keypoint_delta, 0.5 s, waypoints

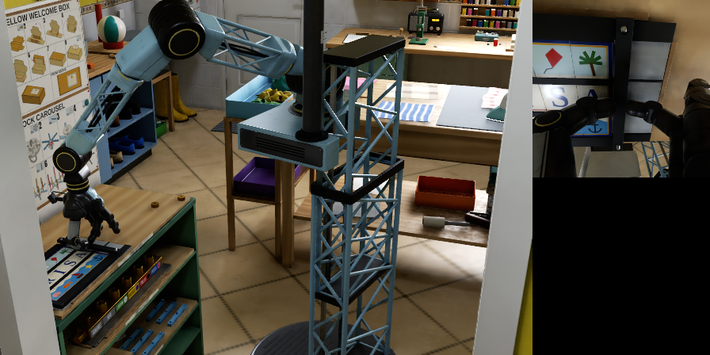R -519 938 1702, 3 100 4, 35 -5 94, 10, tips 0 -19 159, 30 101 174, 0 15 160, -30 100 174. Base. Camera 978, 0 40 92, 100 1 0

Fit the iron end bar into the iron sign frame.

R500508501504500508497501490t500502499i500502499m500497498r500500500 B500500500
